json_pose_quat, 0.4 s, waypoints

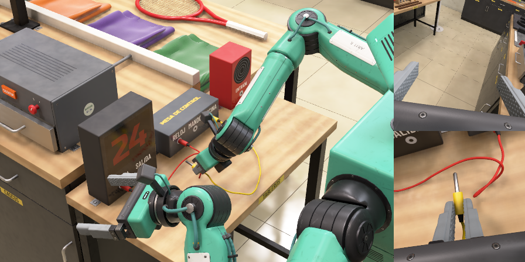R 572 27 927, 57 -5 -82, -9 -100 -1, 13. L 407 513 1260, 92 27 -29, 31 -95 9, 110. Base. Camera -247 1037 2040, 50 -62 -60, -78 -62 -2
{"right": {"position": [0.572, 0.027, 0.927], "rotation": [0.011, 0.952, -0.044, 0.302], "gripper": 0.013}, "left": {"position": [0.407, 0.513, 1.260], "rotation": [0.057, -0.789, -0.152, -0.592], "gripper": 0.110}, "base": [0.000, 0.000, 0.000]}

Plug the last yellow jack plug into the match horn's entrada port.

{"right": {"position": [0.577, -0.041, 0.990], "rotation": [0.011, 0.954, -0.037, 0.296], "gripper": 0.000}, "left": {"rotation": [0.057, -0.790, -0.152, -0.592]}}
